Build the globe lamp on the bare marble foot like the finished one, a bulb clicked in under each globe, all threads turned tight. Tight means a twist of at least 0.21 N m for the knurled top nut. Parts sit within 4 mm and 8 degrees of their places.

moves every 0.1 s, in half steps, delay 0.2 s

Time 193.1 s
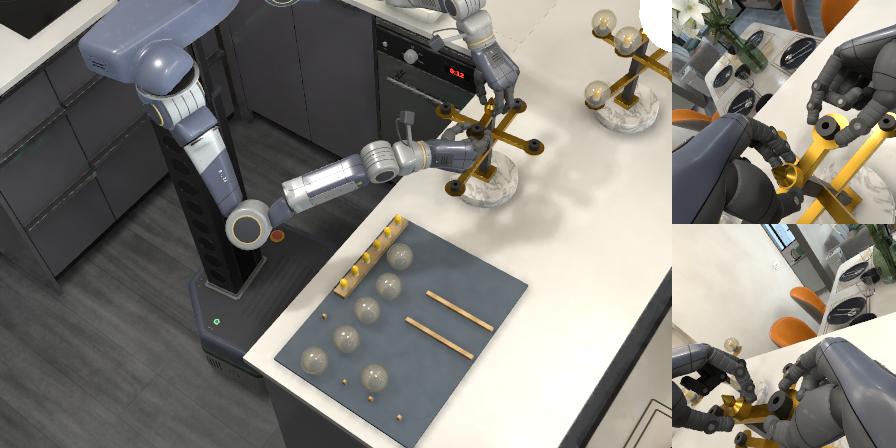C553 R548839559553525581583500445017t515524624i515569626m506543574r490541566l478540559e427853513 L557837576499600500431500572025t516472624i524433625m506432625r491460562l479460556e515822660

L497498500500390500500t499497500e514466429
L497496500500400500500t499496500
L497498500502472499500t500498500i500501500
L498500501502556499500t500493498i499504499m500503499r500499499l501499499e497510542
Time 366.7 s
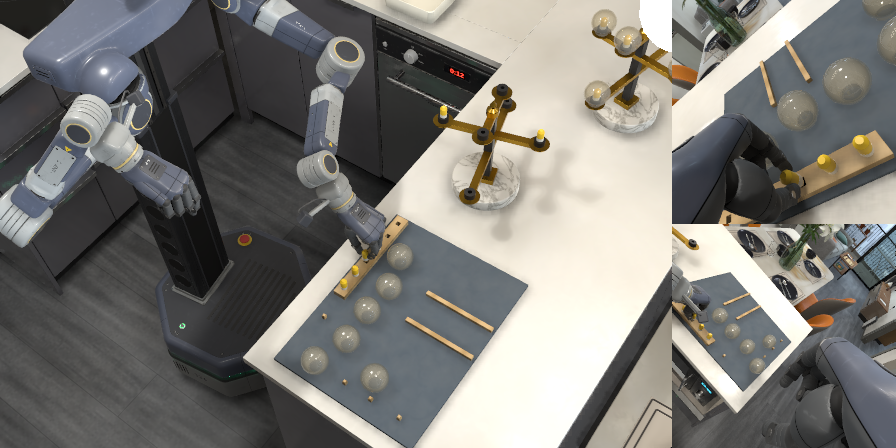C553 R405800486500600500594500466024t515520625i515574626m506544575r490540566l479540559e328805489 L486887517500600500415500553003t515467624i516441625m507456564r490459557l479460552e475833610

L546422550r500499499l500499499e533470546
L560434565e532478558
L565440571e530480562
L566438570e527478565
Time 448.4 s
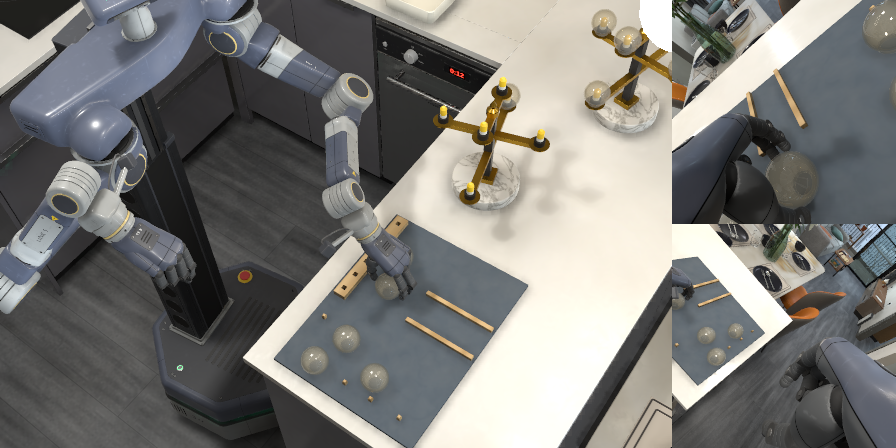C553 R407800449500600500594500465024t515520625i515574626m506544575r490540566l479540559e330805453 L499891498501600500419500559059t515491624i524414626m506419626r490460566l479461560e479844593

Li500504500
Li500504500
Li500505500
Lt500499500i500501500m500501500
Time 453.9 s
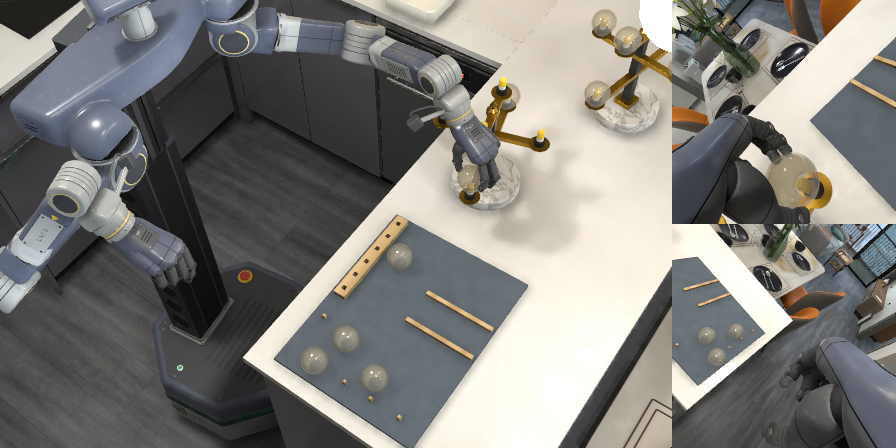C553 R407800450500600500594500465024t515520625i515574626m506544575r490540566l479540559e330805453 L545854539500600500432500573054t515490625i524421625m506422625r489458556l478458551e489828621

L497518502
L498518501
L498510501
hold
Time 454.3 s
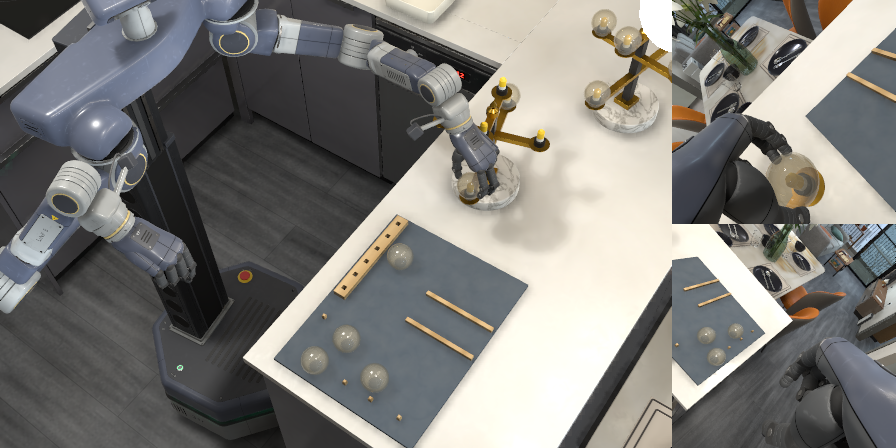C553 R407800450500600500594500465024t515520625i515574626m506544575r490540566l479540559e330805453 L545860539500600500432500573054t515490625i524421625m506422625r489458556l478458551e487831621

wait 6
Lt501492500i500504500m500504500
Lt499500500i500501500m500501500
Lt500501500i500499500m500499500
Lt500502500i500497500m500497500
Lt500503500i500496500m500496500
Lt500507500i500491500m500490500r500501502l500501501
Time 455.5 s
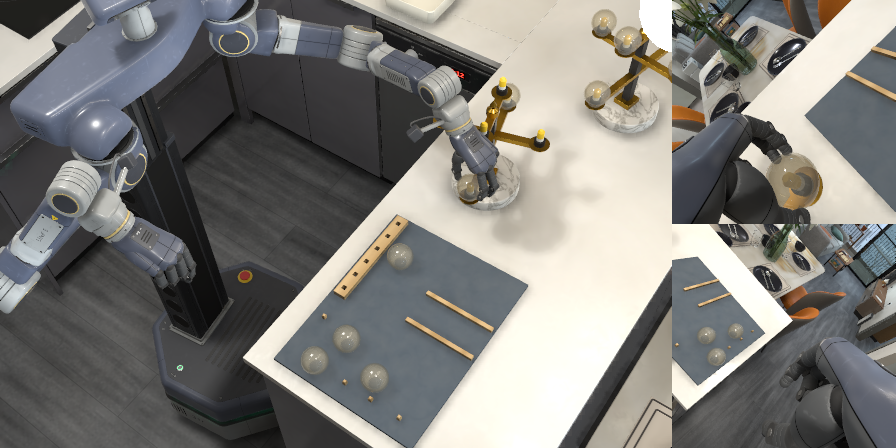C553 R407800450500600500594500465024t515520625i515574626m506544575r490540566l479540559e330805453 L545860539500600500432500573056t515492625i524420625m506421626r489458556l478458551e487832621

Li500490500m500490500r500502506l501503503
Lt500503500r500501505l500501504
Ll501501503
Lr500500502l500499504
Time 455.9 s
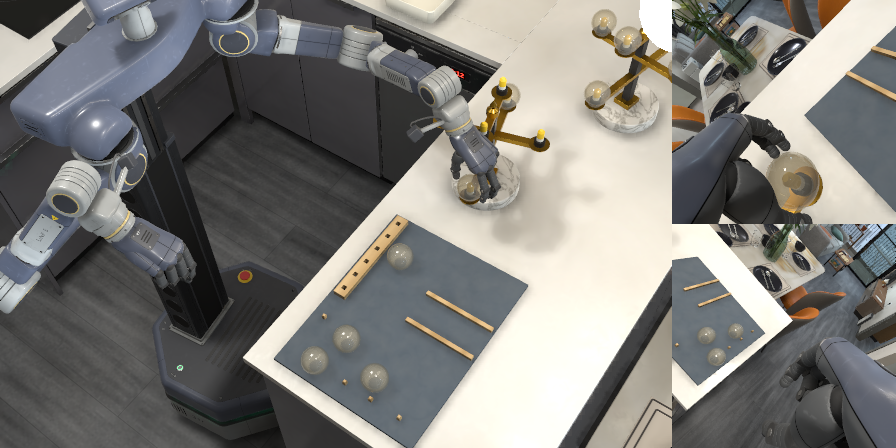C553 R407800450500600500594500465024t515520625i515574626m506544575r490540566l479540559e330805453 L545860539500600500432500573072t515498625i524411626m506411626r490459558l478460552e487832621

Lr500500502
Lr500500502
L498484504r500500502
L498456504r500500502l501501501e512474499
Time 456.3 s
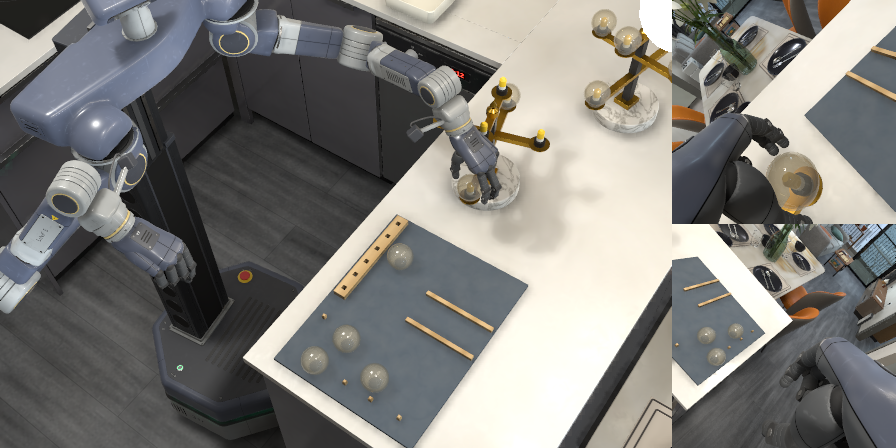C553 R407800450500600500594500465024t515520625i515574626m506544575r490540566l479540559e330805453 L545860539500600500432500573075t514498625i524408625m506409626r490459562l478460557e487832621

L498430501r500500502e518458497
L497414500e520452493
L488422497498498501500r500501501l500501501
L480446493497498502500
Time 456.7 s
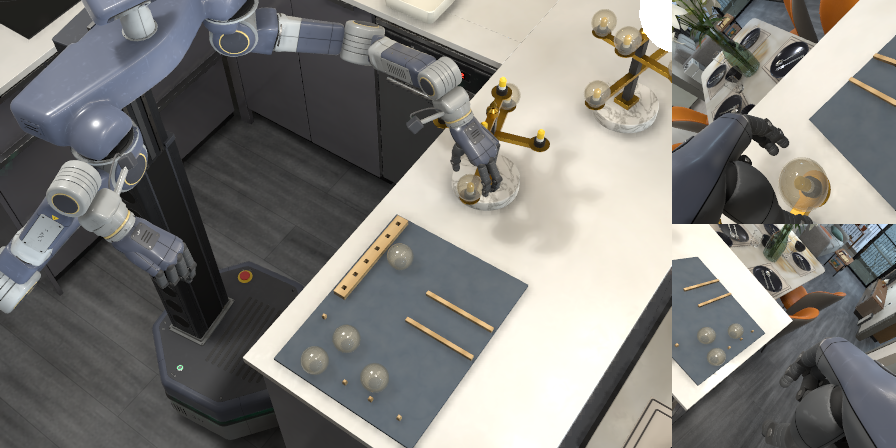C553 R407800450500600500594500465024t515520625i515574626m506544575r490540566l479540559e330805453 L545852539501600500432500573075t515498625i524408625m506409626r490459565l478460558e489827621

L466482486494496505500r500500501
L451516479493494508500l501500500
L442542474492492509500
L435556472487490510500
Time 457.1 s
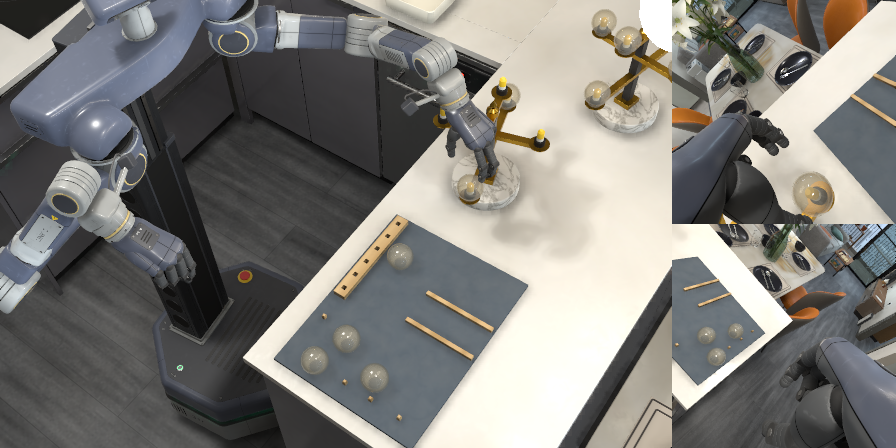C553 R407800450500600500594500465024t515520625i515574626m506544575r490540566l479540559e330805453 L541841537499600497431501572075t515498625i524408625m506409626r490460566l478461559e491823620

L432566471487490510500e475554504
L434568470489490511500
L437570470490490510500
L438572472489492509500
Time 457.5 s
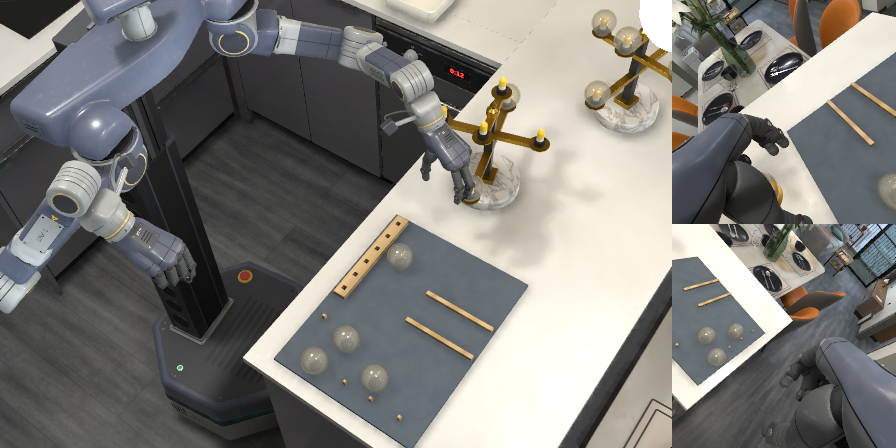C553 R407800449500600500594500465024t515520625i515574626m506544575r490540566l479540559e330805453 L527852530492599489426501567075t515498625i524408625m506409626r490460566l479461559e486833621

L439572474489492509500
L445570477490492510500e460550498
L454564483493494508500e466540498
L469554489495496504500e472532499
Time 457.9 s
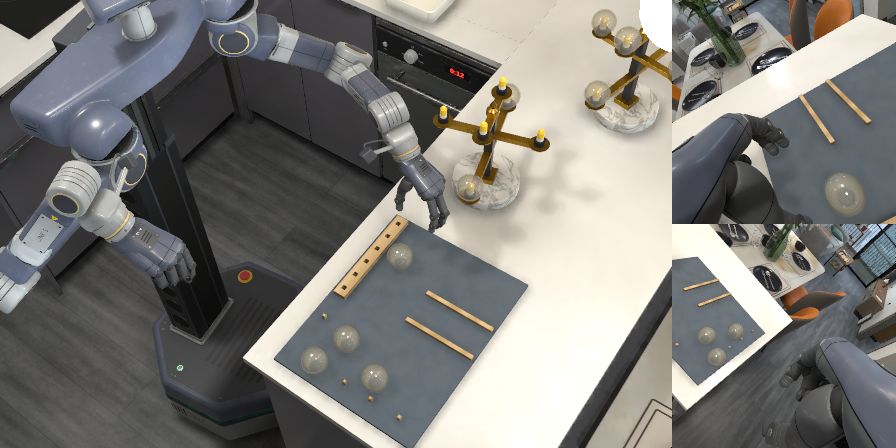C553 R407800449500600500594500465024t515520625i515574626m506544575r490540566l479540559e330805453 L514868523486597481421501561075t515498625i524408625m506409626r490460566l479461559e478846620

L484536495
hold
hold
L500498503
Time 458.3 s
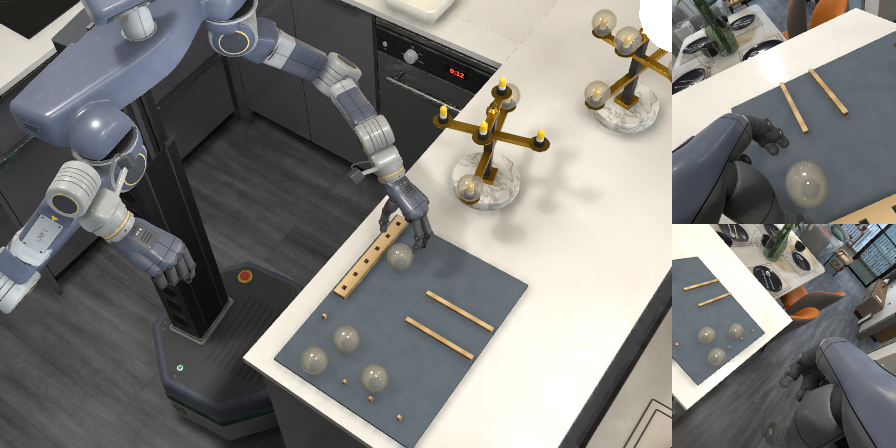C553 R407800449500600500594500465024t515520625i515574626m506544575r490540566l479540559e330805453 L506880520483596477419500559075t515498625i524408625m506409626r490460566l479461559e472854620

hold
L499508498498500501500
L497526492
L496538488
L497540490
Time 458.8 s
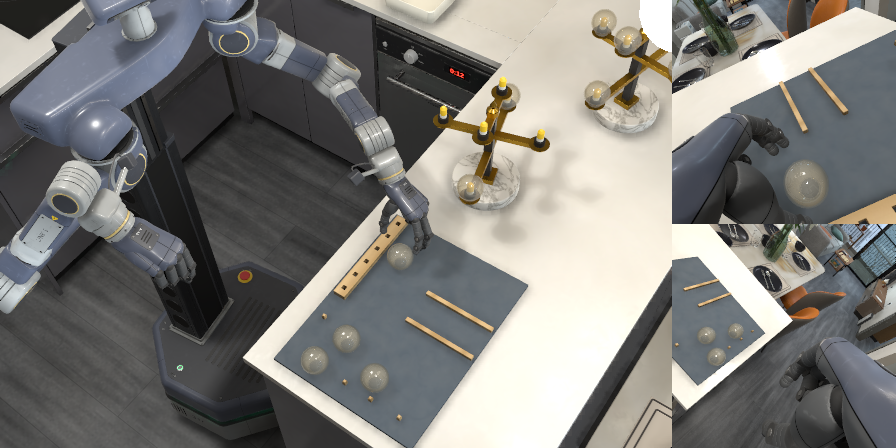C553 R407800449500600500594500465024t515520625i515574626m506544575r490540566l479540559e330805453 L506880520483596476419500559075t515498625i524408625m506409626r490460566l479461559e471854620

L498534494
L497528500
L498518501
L500506503
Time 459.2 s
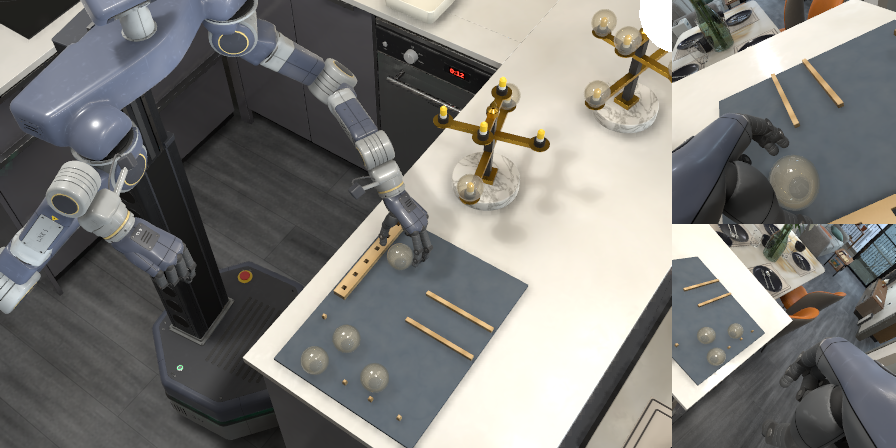C553 R407800449500600500594500465024t515520625i515574626m506544575r490540566l479540559e330805453 L506889517482596476419500559075t515498625i524408625m506409626r490460566l479461559e469857618

hold
Lt500497500i500504500m500504500
Lt500496500m500505500
L500498503i500505500m500505500
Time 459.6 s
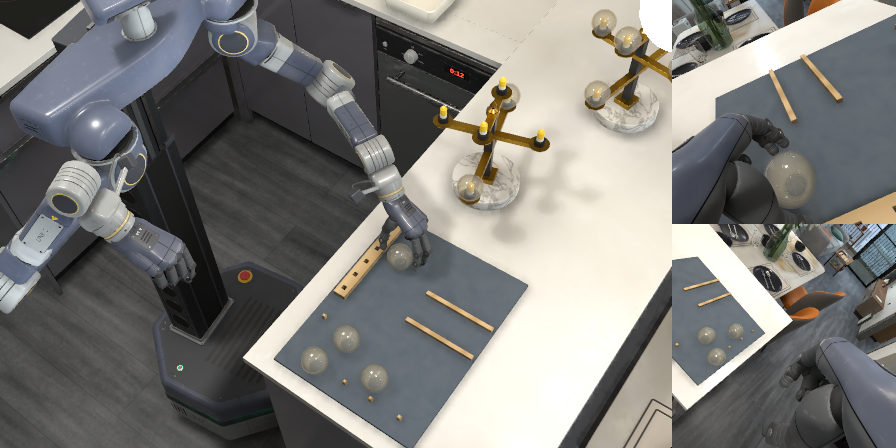C553 R407800449500600500594500465024t515520625i515574626m506544575r490540566l479540559e330805453 L506891517483596476419500559075t515498625i524408625m506409626r490460566l479461559e468858618

Lt500496500i500505500m500505500
Lt500496500i500505500m500505500
Li500505500m500505500
Lt500496500i500505500m500505500
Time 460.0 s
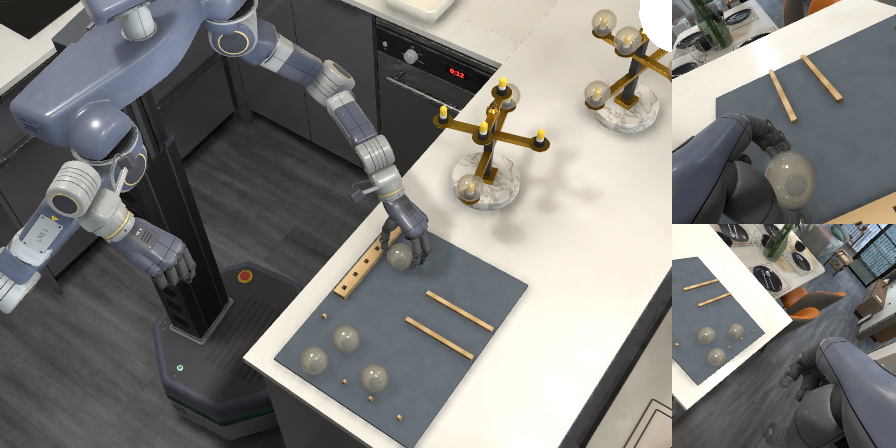C553 R407800449500600500594500465024t515520625i515574626m506544575r490540566l479540559e330805453 L506891517482596476419500559063t515493625i524415625m506416626r490460566l479461559e468857618

Lt500496500i500505500m500506500
Lt500501500i500505500m500502500
Lt500497500i500501500m500502499
Lt501490500i500502500m500503499r500500498l500500498
Lt501483498i499504499m500506498r500500497
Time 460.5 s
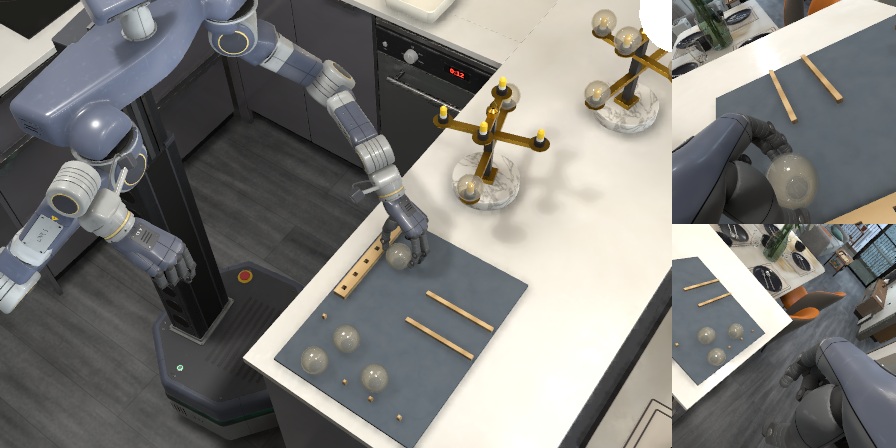C553 R407800449500600500594500465024t515520625i515574626m506544575r490540566l479540559e330805453 L506891517482596476419500559056t515492625i524421626m506421626r490460566l479461559e468857618

Li499506499r500500497l501500497
Lt501485498i499509499m500509498r500500497
Lt500486499r500500497l501499498
Lr500500497l500500498
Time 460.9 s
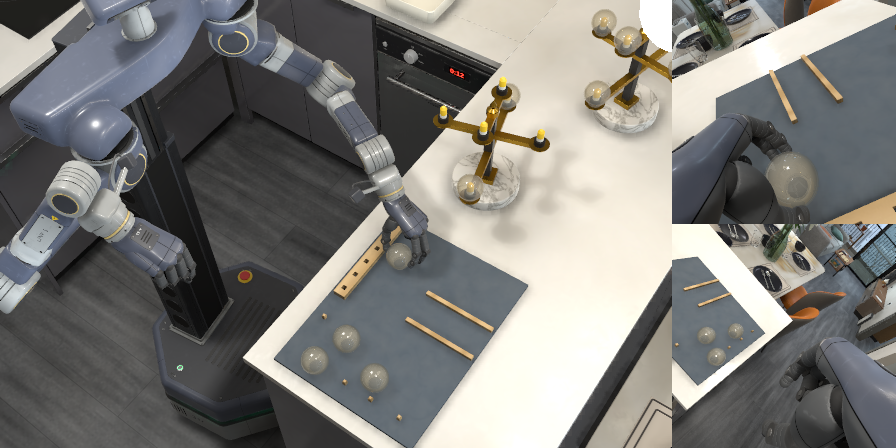C553 R407800449500600500594500465024t515520625i515574626m506544575r490540566l479540559e330805453 L506891517482596476419500559054t515489624i524420625m506421625r490460563l479461556e468857618

Lt500485499r500500497l500500498
hold
Lt501484499i500507500m500507499r500499497l500499498
hold
hold
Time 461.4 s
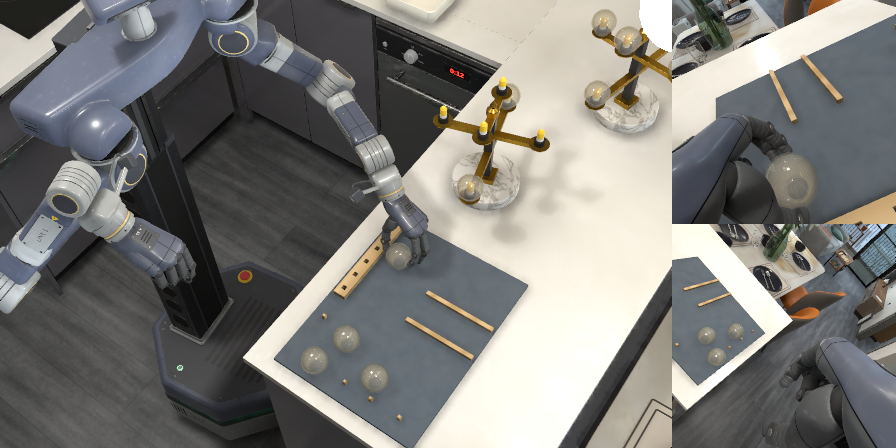C553 R407800449500600500594500465024t515520625i515574626m506544575r490540566l479540559e330805453 L506891517482596476419500559054t515490624i524421625m506422625r490460559l479461554e468857618

L500468503m500508498r500499499l500499499e514488502
L504436505498498501500e527476502
L519416515498494501500e532468503
L532410526500492500500i499508498r500499499l500499499e535464503
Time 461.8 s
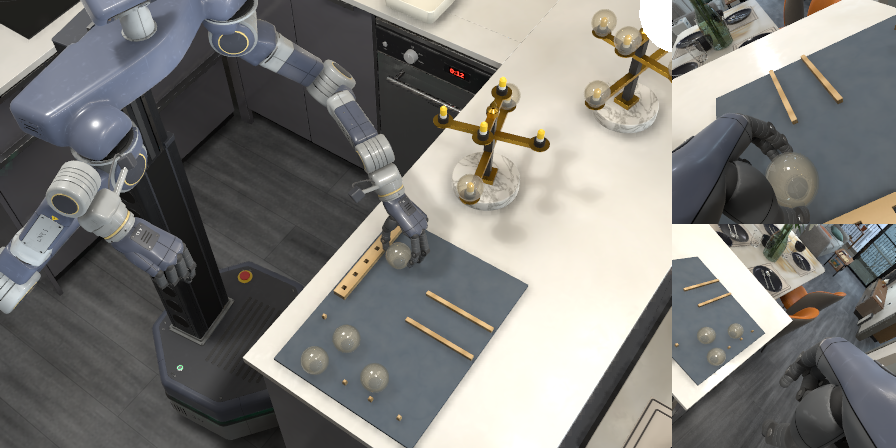C553 R407800449500600500594500465024t515520625i515574626m506544575r490540566l479540559e330805453 L506887517483595476419500559053t515490624i524421626m506421625r490459557l478459552e471855619

L546408533500490500500e538458506
L551412537500488500500e536456508
L552412538500488500500e535454506
L552412538500488500500e534450504
